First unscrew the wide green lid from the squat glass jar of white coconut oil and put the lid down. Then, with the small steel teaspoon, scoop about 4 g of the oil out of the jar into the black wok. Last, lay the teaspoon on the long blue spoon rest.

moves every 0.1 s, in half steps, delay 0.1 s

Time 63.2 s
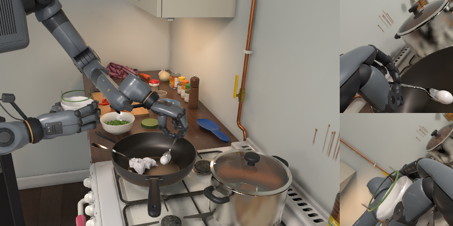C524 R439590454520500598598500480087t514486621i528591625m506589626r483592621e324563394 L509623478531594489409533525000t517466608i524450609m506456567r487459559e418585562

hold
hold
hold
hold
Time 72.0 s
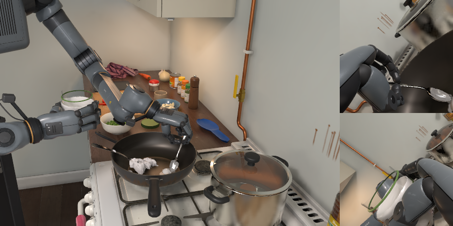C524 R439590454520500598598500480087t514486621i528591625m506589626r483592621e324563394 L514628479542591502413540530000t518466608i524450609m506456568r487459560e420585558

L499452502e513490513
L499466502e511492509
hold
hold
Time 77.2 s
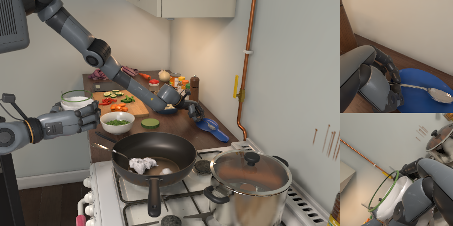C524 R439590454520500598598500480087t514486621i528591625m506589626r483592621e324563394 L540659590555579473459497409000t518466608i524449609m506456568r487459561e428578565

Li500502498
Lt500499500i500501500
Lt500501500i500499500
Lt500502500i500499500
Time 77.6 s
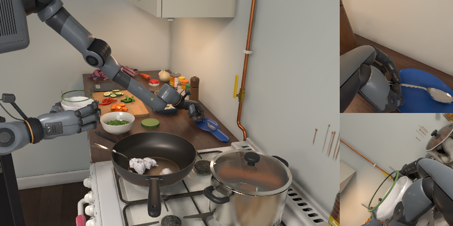C524 R439590454520500598598500480087t514486621i528591625m506589626r483592621e324563394 L540659590555579473459497409000t518466608i524449610m506456568r487459561e428578565

Lt500503500i500498500
Lt500503500i500497500
Lt500507500i501491500m500500502r500500502
Lt500507501i501489500m500500504r500501504
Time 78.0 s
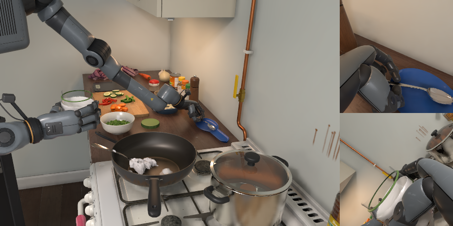C524 R439590454520500598598500480087t514486621i528591625m506589626r483592621e324563394 L540659590555579473459497409002t517469608i525446610m506456568r487459561e428578565

Lt500503500m500500505r500501504
Lt500499499i501495499m500500504r500500503
L498498499t500497499m500500503r500500502
L500488497r500500502
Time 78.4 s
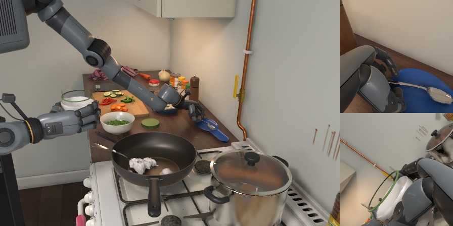C524 R439590454520500598598500480087t514486621i528591625m506589626r483592621e324563394 L540659590555579473459497409011t517474608i525436609m506456573r487460565e428578565

L497472500
L493452502
L482438500
L468424494
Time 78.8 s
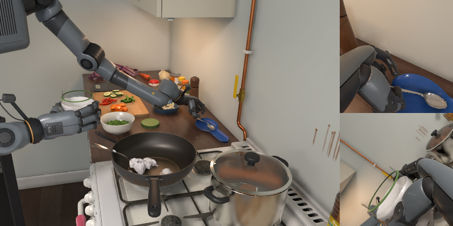C524 R439590454520500598598500480087t514486621i528591625m506589626r483592621e324563394 L539652590555579473459497409009t517472607i526435609m506456575r487460567e421583569

L458422491
L471450491
L490482497
hold
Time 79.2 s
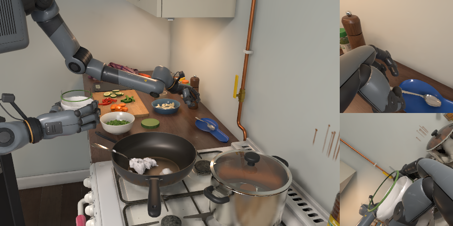C524 R439590454520500598598500480087t514486621i528591625m506589626r483592621e325563394 L532640589555579473459498409009t517472607i526435609m506456575r487460567e407588575

hold
hold
hold
Lt500501501i500499502m500500501
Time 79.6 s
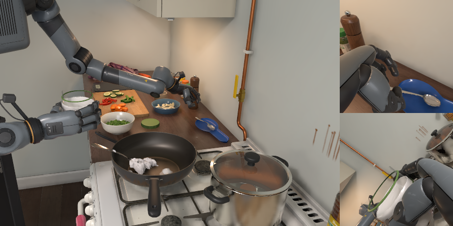C524 R439590454520500598598500480087t514486621i528591625m506589626r483592621e324563394 L532640588555579473459497409009t517472607i526435609m506456575r487460567e406588575

Lt499506508i501491511m500499512
Lt499520515i502475516m500490531
Lt500531514i503467512m500461545
Lt501531507i503472503m500440535
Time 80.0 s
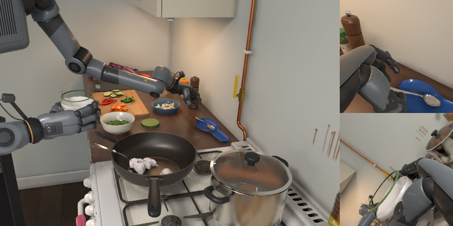C524 R439590454520500598598500480087t514486621i528591625m506589626r483592621e324563394 L532640588555579473459497409034t516485620i527416624m506452598r487460567e406588575

Lt501521500i501487499m500456517
Li501494498m500475501
Lt500505499m500489499
hold
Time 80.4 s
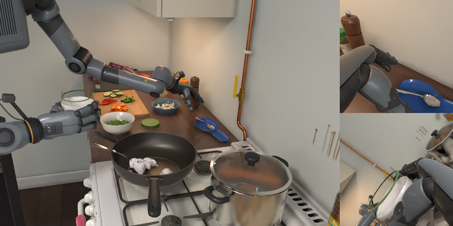C524 R439590454520500598598500480087t514486621i528591625m506589626r483592621e324563394 L532639588555579473459497409096t517511622i529396624m506398625r487460567e406588575

Le501494511
L502500501e503484534
Le506476552
Le508470556
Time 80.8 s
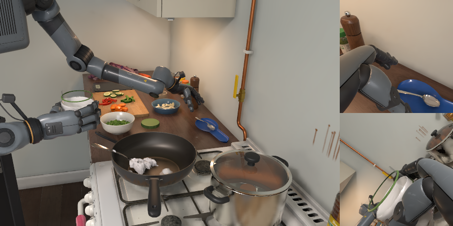C524 R439590454520500598598500480087t514486621i528591625m506589626r483592621e324563394 L533640588555579473459498409096t517513622i529396624m506393624r487460567e407587579

L499498502e510466553
Le513462550
Le515460544
Le518456541
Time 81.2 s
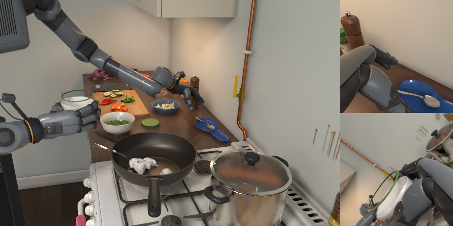C524 R439590454520500598598500480087t514486621i528591625m506589626r483592621e324563394 L533640588555579473459498409096t517513622i529396624m506393624r487460567e409580590

Le522454536
L499498502e524452533
Le525452529
Le526452522
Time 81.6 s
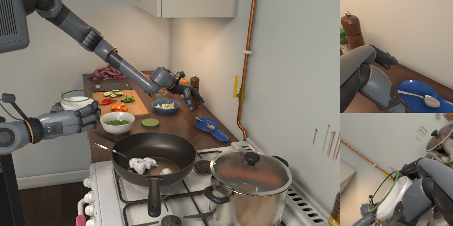C524 R439590454520500598598500480087t514486621i528591625m506589626r483592621e324563394 L532640588555579473459498409096t517513622i529396624m506393624r487460567e414570598

Le526456516
Re509482489 L499498502
Re519466480
Re524458478
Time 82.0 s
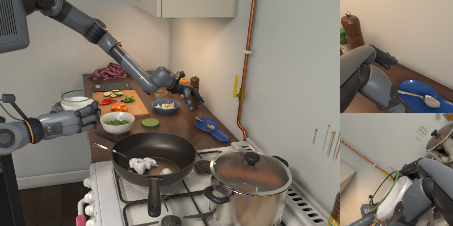C524 R439590454520500598598500480087t514486621i528591625m506589626r483592621e325562393 L532640588555579473459497409096t517513622i529396624m506393624r487460567e419562601

R499500502e525458479
Re527456481
Re528454482
R497498500499498502500e531452484
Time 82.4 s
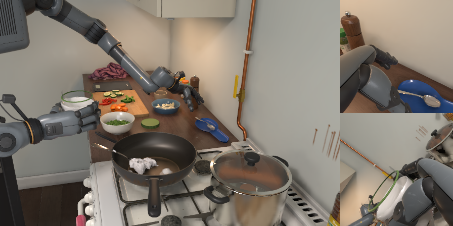C524 R439590454520499598598500480087t514486621i528591625m506589626r483592621e331553388 L532640588555579473459497409096t517513622i529395624m506393624r487460567e419562601

R497498500e532452487
R503500503500506500500e514482496 L489480475506506502500e504476514
R512506505500518500500 L472450437516516506500e505452528
R514508509500526500500 L458430413521522510500e506444531
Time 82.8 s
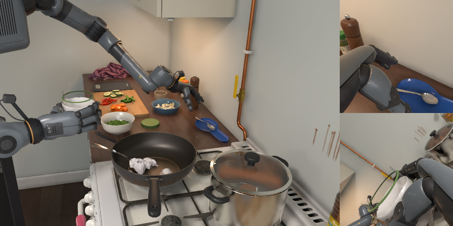C524 R440591454524500597597500476087t514486621i528591625m506589626r483592621e336545386 L531637585553581474456500410096t517513622i529395624m506393624r487460567e419560603

R514508509500528500500 L453426406522524511500e508448522
R514510509500528500500 L455428405522526511500e511452515
R516508508500528500500 L457428404521526512500
R518508510500528500500 L456430406520526514500
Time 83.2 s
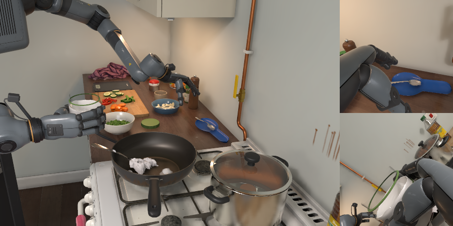C524 R444593456543499590590500457087t514486621i528591625m506589626r483592621e329557390 L520621565543588480440511421096t517513622i529395624m506393624r487460567e421549608

R518508510500526500500 L457428404518528513500
R517510511499526502500 L457428404517528514500e523470491
R516510508499528502500 L456428403517528514500e527474486
R518512507499528502500 L456430403517530514500
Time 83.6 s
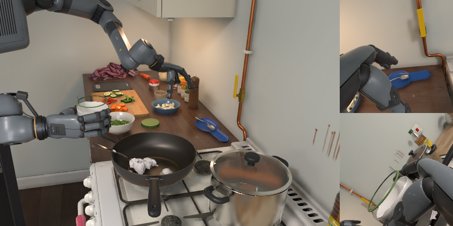C524 R449596457561499579579500439087t514486621i528591625m506589626r483592621e327567396 L511606545531594485425514436096t517513622i529395624m506393624r487460567e425542607

R519512508500526500500 L453434403516530516500
R519510511500526500500 L449438402516530516500
R517510511499528502500 L444444401514528514500
R517510511499528502500 L443450400513528516500e541510451
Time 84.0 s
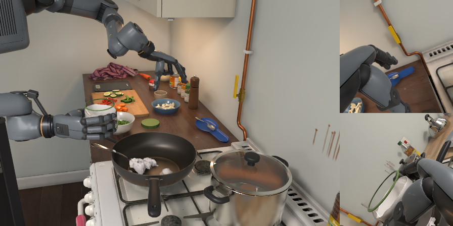C524 R454599459576500565565500424087t514486621i528591625m506589626r483592621e332572400 L500593524518598492411512456096t517513622i529395624m506393624r487460567e431541602

R517510511500526500500 L441456399511530517500e543510442
R518510510500526500500 L437462398510530516500e541514435
R519510508500528500500 L436468399509530518500e539516428
R515506507500520500500 L436468399507522514500e538518417
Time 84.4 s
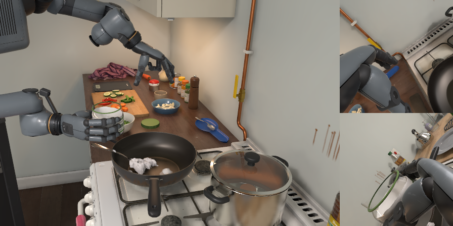C524 R458602460588500548548500412087t514486621i528591625m506589626r483592621e336579408 L486584502505600498403504477096t517513622i529395624m506393624r487460567e440544589

R503502505500508500500 L433468400e535520405
R499498502 L430474400e535500402
L430480397e538466401
L430490397e536440397
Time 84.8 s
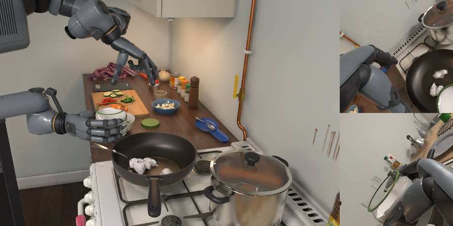C524 R460603461591500542542500409087t514486621i528591625m506589626r483592621e338582413 L471578480501600500401501484096t517513622i529395624m506393624r487460567e448547569

L431500398e526436394
L449502426e513454422
L476500469e504476467
hold
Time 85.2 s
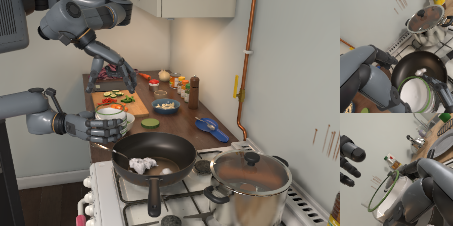C524 R460603460591500542542500409087t514486621i528591625m506589626r483592621e338582413 L459578461501600500401501484096t517513622i529395624m506393624r487460567e453535548

R499496504
hold
hold
R498498496
